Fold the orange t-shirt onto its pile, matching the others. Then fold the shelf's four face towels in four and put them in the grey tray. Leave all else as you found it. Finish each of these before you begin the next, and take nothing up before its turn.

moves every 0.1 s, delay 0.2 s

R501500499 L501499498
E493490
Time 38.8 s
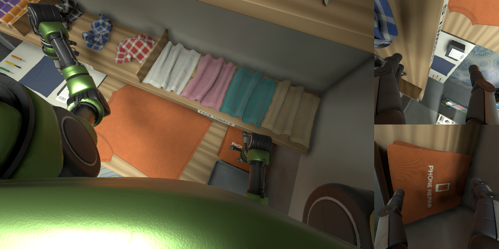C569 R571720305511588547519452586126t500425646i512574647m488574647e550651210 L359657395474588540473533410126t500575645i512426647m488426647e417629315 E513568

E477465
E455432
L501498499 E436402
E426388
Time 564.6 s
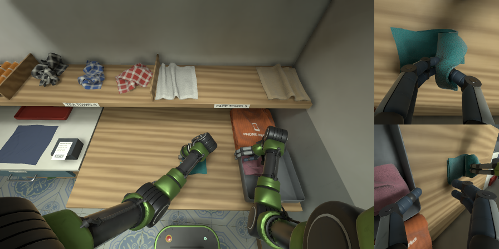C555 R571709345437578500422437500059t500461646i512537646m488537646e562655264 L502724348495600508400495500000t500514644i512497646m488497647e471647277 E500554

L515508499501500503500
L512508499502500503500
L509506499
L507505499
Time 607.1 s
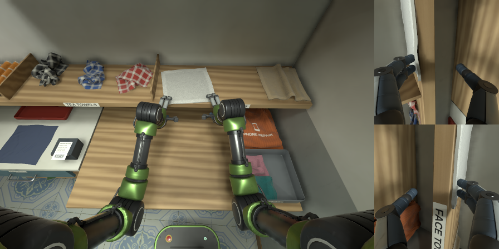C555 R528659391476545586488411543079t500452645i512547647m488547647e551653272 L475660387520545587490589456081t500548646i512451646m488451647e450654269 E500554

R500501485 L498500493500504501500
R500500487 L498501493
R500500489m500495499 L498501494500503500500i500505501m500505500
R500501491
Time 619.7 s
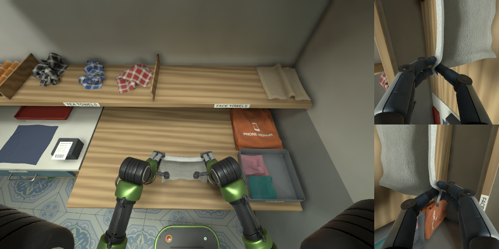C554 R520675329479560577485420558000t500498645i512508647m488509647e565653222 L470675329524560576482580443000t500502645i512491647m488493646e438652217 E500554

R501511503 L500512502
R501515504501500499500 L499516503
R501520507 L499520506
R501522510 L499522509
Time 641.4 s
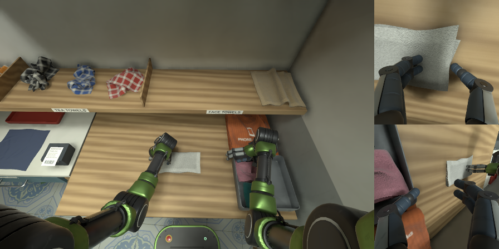C555 R558708343437578501422437501068t500457646i512542647m488542647e557656259 L461737352508600500400508502054t500537646i512465647m488465647e450653273 E500554

L504502498500500498500t500495500i500506500m500506500
L504502498500500497500t500495500i500506500m500506500
L504502498500500497500t500495500i500506500m500506500
L504502499500500497500t500495500i500506500m500506500
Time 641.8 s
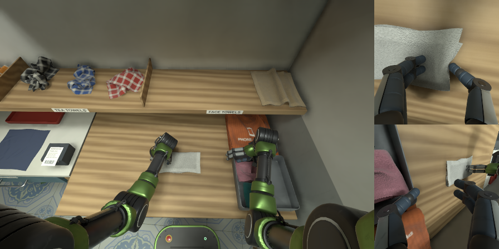C555 R558708343437578501422437501068t500457646i512542647m488542647e557656259 L462737352510600500401510502044t500533646i512471647m488471647e450653273 E500554

L504502499500500496500t500495500i500506500m500506500
L504502499500500496500t500495500i500506500m500506500
L504502498500500496500t500495500i500506500m500506500
L504502498500500495500t500495500i500506500m500506500
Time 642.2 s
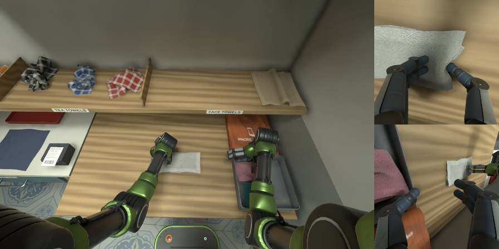C555 R558708343437578501422437501068t500457646i512542647m488542647e557656259 L464737352513599500401513501033t500528646i512478647m488478647e450653272 E500554

L504502498500500495500t500495500i500506500m500506500
L504502498500500494500t500495500i500506500m500506500
L503502498500500493500t500495500i500507499m500506499
L503502498500500493500t500495500i500507499m500507499
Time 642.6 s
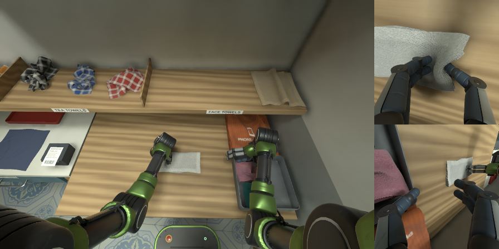C555 R558708343437578501422437501068t500457646i512542647m488542647e557656259 L465737352518598500402518501022t500523645i512484647m488484647e450653272 E500554

Lt500495500i500506499m500506499
L501502499500500496500t500495500i500506500m500506500
Lt500495500i500506500m500506500
Lt500499500i500506500m500506500
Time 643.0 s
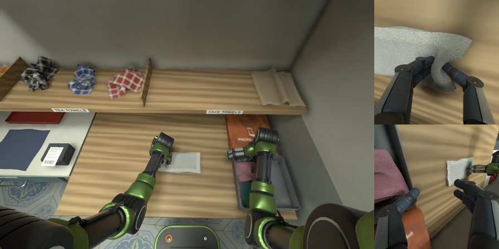C555 R558708343437578501422437501068t500457646i512542647m488542647e557656259 L466737352524597500403524501013t500519646i512489647m488489647e449653271 E500554

Li500508499m500508499
Lt500498499i500504498m500504498
Lt500484494i500513494m500513494
Lt500472486i500522488m500523488
Lt500464479i500529483m500529483
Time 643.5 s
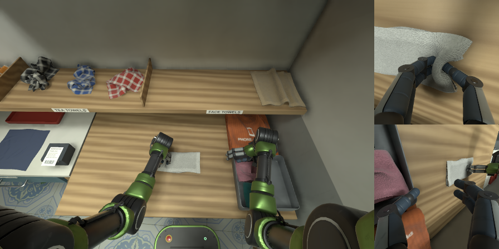C555 R558708343437578501422437501068t500457646i512542647m488542647e556656259 L466737352525597500403525501011t500519646i512491648m488491648e449653271 E500554

Lt500467480m500527484
Lt500469481m500526485
Li500527485
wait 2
L499499498499500501500
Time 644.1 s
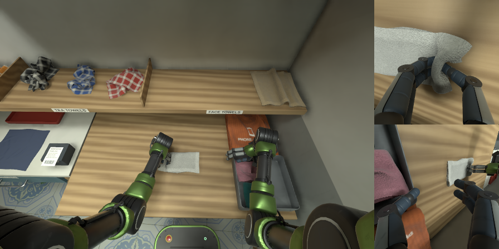C555 R558708343437578501422437501068t500457646i512542647m488542647e556656259 L466737352525597500403525501004t500514644i512493646m488494646e449653271 E500554

L498497498499500502500
L497494498499500503500
L497491498500500503500
L499488498501500504500
L500485499501500505500
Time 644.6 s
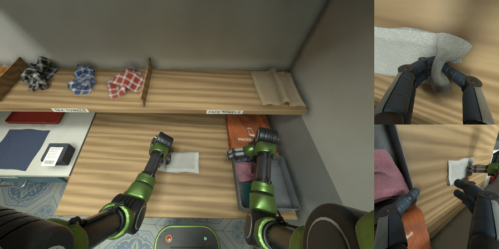C555 R558708342437578501422437501068t500457646i512542647m488542647e557656259 L465736351523597499403523501004t500515644i512493646m488494646e449654271 E500554

L502485499501500506500
L503486499501500506500
L504489499501500505500
L504492499
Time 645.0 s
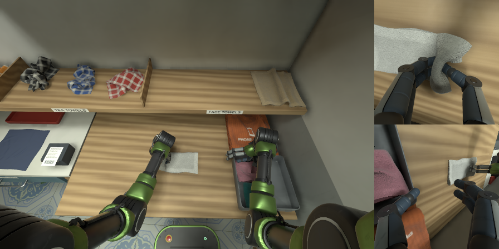C555 R559708342437578501422437501068t500457646i512542647m488542647e557656259 L466731351517598501402517501004t500515644i512493646m488494646e450654270 E500554

L502495499501500502500
hold
hold
hold
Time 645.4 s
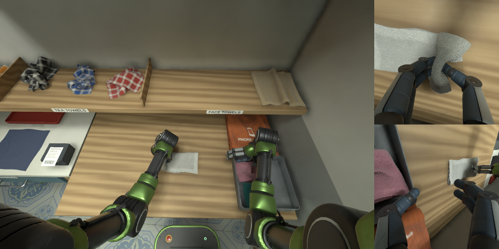C555 R558708342437578501422437501068t500457646i512542647m488542647e556656259 L467730351515599502401515501004t500515644i512494646m488494646e450654269 E500554

L501498499500500501500
L503495499
L505492499500500502500
L507489499501500503500
L510488499501500504500
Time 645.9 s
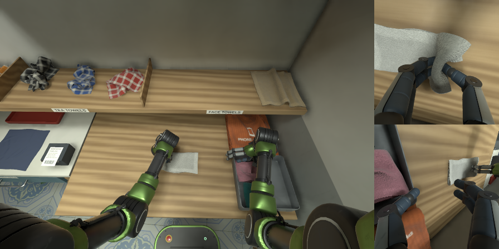C555 R558708342437578501422437501068t500457646i512542647m488542647e557656259 L467729351514599502401514501004t500515644i512494646m488494646e450654269 E500554

L512487499502500504500
L515488499502500504500
L516489499501500505500
L518491499501500505500
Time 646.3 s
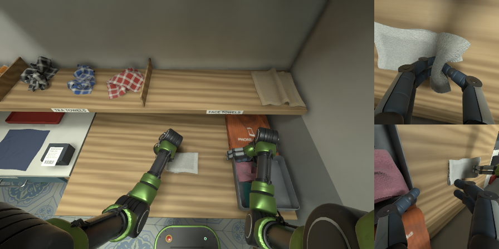C555 R558708342437578501422437501068t500457646i512542647m488542647e557656259 L470725351510599503401510502004t500515644i512494646m488494646e452654269 E500554

L518492499501500505500
L520494499501499505500
L520495498501499505500
L521496499502500505500
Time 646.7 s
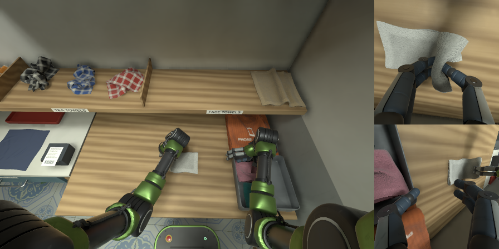C555 R558708342437578501422437501068t500457646i512542647m488542647e557656259 L476723351505600504400505502004t500515644i512494646m488494646e455653271 E500554

L520498498501500505500
L520501498501500505500
L520503499501500505500
L520504499502500505500
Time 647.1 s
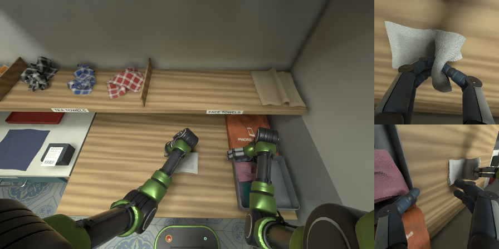C555 R558708342437578501422437501068t500457646i512542647m488542647e556656259 L483722351499600506400499501003t500515644i512494646m488495646e459651273 E500554

L519506499502500505500m500525486
L519507499502499504500
L518508498501499504500
L518508498501499505500
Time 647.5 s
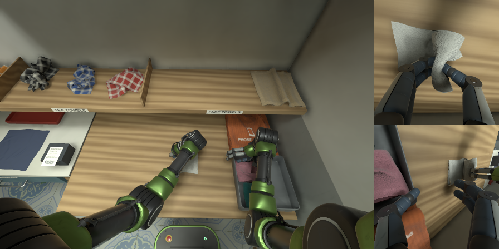C555 R558708342437578501422437501068t500457646i512542647m488542647e556656259 L489723351494600507400494501003t500515644i512494646m488495646e464649276 E500554

L517509498501500505500
L515508499501500505500
L513508499501500504500
L510506499501500503500
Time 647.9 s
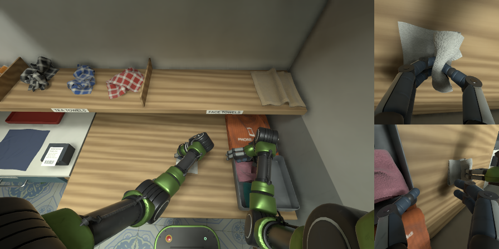C555 R558708342437578501422437501068t500457646i512542647m488542647e556656259 L495726350489599508401489500003t500515644i512494646m488495646e470646280 E500554

L507505499501500502500
hold
hold
hold
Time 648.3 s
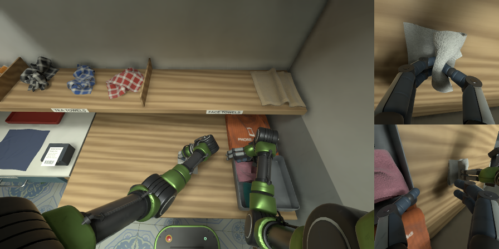C555 R558708342437578501422437501068t500457646i512542647m488542647e556656259 L498729350485598509401485500003t500515644i512494646m488495646e473643283 E500554

hold
L500500498t500469482i500525486m500524486
L501500498501499499500t500479489i500514492m500513492
L502501498501500498500t500501498i500491499m500490499
L503502498501500497500t500517501i500475500m500475501
L503501498500500496500t500521502i500473501m500473501
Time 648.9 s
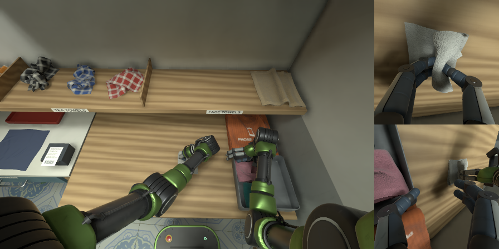C555 R558708342437578501422437501068t500457646i512542647m488542647e556656259 L499729350486598510401486500004t500515644i512493646m488493646e474643283 E500554

L503500499500500495500t500520503i500477501m500478501
L503499499500500495500t500509501i500490500m500490500
L503498499500501495500t500502500i500498500m500498500
L503498499500501495500t500499500
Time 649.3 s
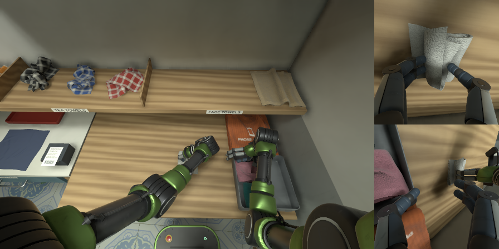C555 R558708342437578501422437501068t500457646i512542647m488542647e556656259 L500730350490599510401490500051t500535646i512467647m488467647e472644282 E500554

L504497499500501494500
L504497499500500494500t500499500
L505495499500500494500
L506494499500500494500
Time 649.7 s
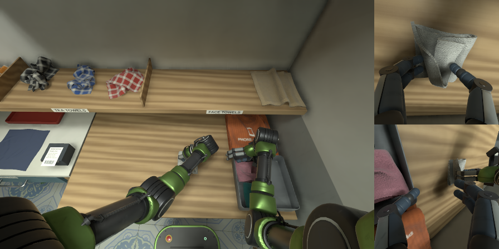C555 R558708342437578501422437501068t500457646i512542647m488542647e556656259 L501729350496599510400496501051t500535646i512466647m488467647e471645280 E500554

L506494499500501495500
L506494499500501495500
L505494498500501496500
L504495499
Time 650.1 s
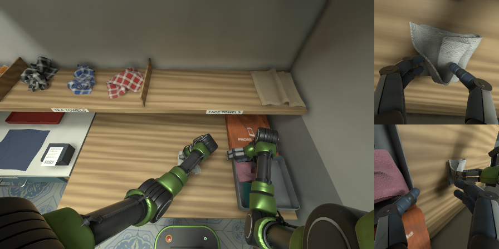C555 R558708342437578501422437501068t500457646i512542647m488542647e556656259 L503728350501599510400501501051t500534646i512467647m488467647e470646279 E500554

hold
hold
hold
L499499499
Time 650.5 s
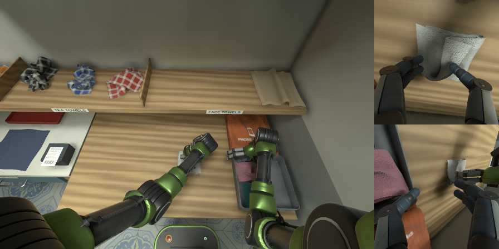C555 R558708342437578501422437501068t500457646i512542647m488542647e556656259 L505726350505599510400504502051t500534646i512467647m488467647e469647278 E500554

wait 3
L497498499500500499500
L495497499500500498500
L493496500500500497500
L491495500500500496500
L488494500499500495500
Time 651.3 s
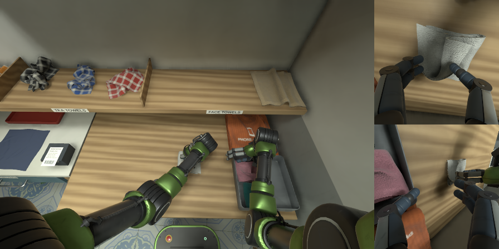C555 R558708342437578501422437501068t500457646i512542647m488542647e556656259 L504726350506599510400506502051t500534646i512467647m488467647e468647277 E500554

L486495501499500494500
L484496501499501493500
L483498501499501492500
L482500502499501492500
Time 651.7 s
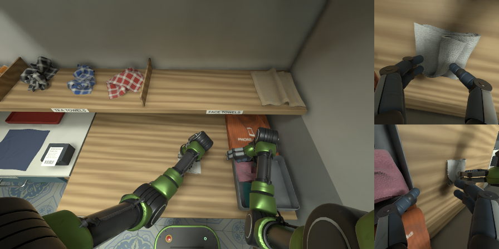C555 R558708342437578501422437501068t500457646i512542647m488542647e556656259 L501724350511599509401511502051t500534646i512467647m488467647e463650275 E500554

L482503502500501492500
L485506502500501491500
L489508502500501491500
L496510501500500492500
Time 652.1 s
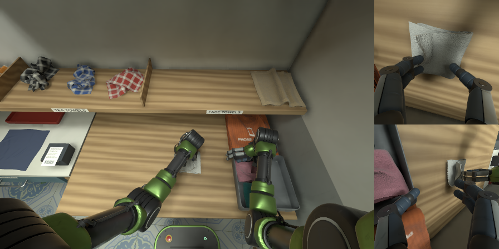C555 R558708342437578501422437501068t500457646i512542647m488542647e556656259 L496725351520598508402520503051t500534646i512467647m488467647e458652273 E500554

L502511501500500493500
L507510499
L512507499
L514503499
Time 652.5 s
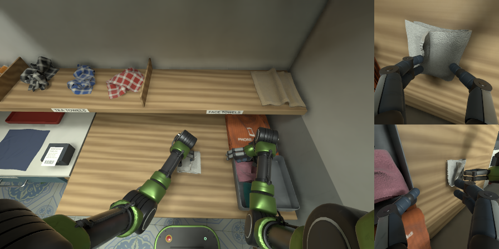C555 R558708342437578501422437501068t500457646i512542647m488542647e557656259 L495728352528596507404528503051t500534646i512467647m488467647e457652272 E500554

L515500499
L515497499501500501500
L515495498500500502500
L514493498500500502500
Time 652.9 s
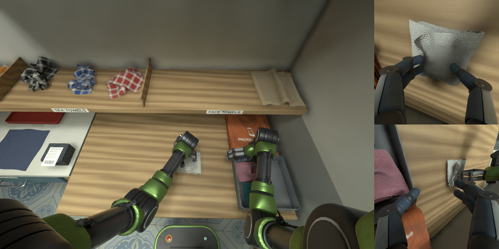C555 R558708342437578501422437501068t500457646i512542647m488542647e556656259 L500729352530595507404529503051t500534646i512467647m488467647e459651274 E500554

L514492498500500502500
L514492498500500502500
L514491498500500502500
L514492497500500502500
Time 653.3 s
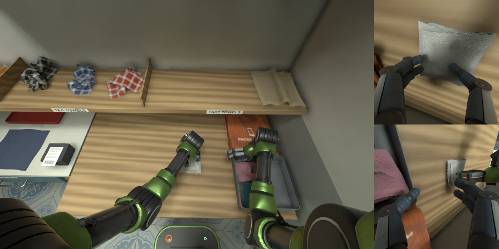C555 R558708342437578501422437501068t500457646i512542647m488542647e556656259 L504728352527596508404527503051t500534646i512467647m488467647e462650275 E500554

L514494497500500502500
L514495498500500502500
L514496498500500502500
L513497498500500502500
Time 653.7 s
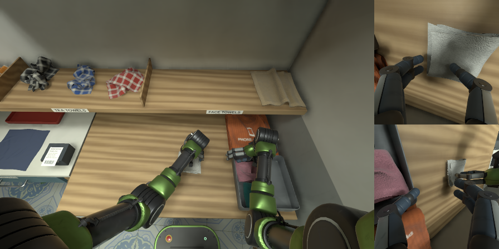C555 R558708342437578501422437501068t500457646i512542647m488542647e556656259 L509726351525597508403525503051t500534646i512467647m488467647e465649277 E500554

L511498498
L509498498500500501500
L506499498
L504499499
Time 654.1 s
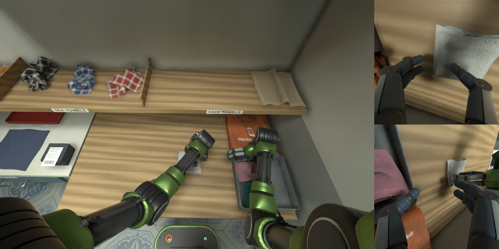C555 R558708342437578501422437501068t500457646i512542647m488542647e556656259 L513725351523597508403523503051t500534646i512467647m488467647e468647278 E500554

hold
hold
hold
hold
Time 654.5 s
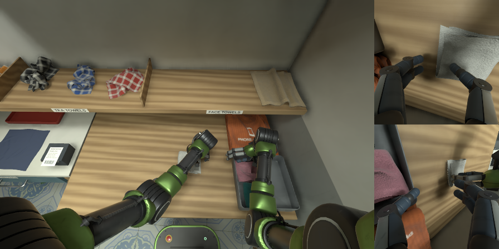C555 R558708342437578501422437501068t500457646i512542647m488542647e556656259 L515725351523597507403522503051t500534646i512467647m488467647e468647279 E500554

Rt500495500i500505500m500505500 L495496498t500508500i500492500m500492500
R499498499 L490492498t500514500i500486500m500486500
L483488497499500500500
L477484497499500499500
R498498499 L469480496498500498500
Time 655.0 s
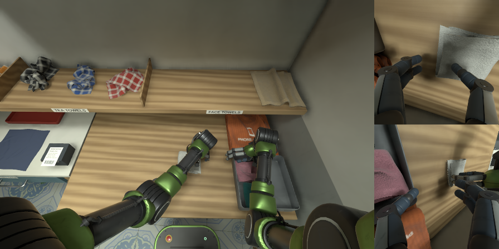C555 R558708342437578501422437501076t500453646i512546647m488546647e556656259 L513723350523597507403522503068t500543646i512458647m488458647e467648277 E500554

R496498499 L463478495498499497500
R493498500500500498500 L457479494498495495500
R489500500500500496500 L454481493498491493500
R483501502500500494500 L451484492498488491500
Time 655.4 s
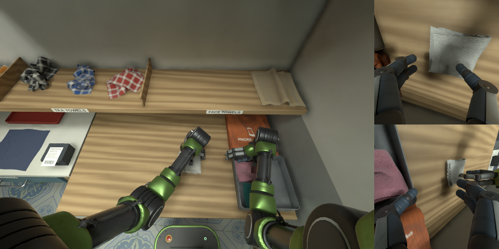C555 R558707342437578501422437501078t500452646i512547647m488547647e556656259 L504717350525597506403525502078t500548646i512453647m488453647e460651273 E500554

R478502503500500493500 L450485492499487490500
R474503504500500493500 L450486492499487489500
R471504504500500493500 L452487492499487489500
R469506505501500493500 L454486492500486489500
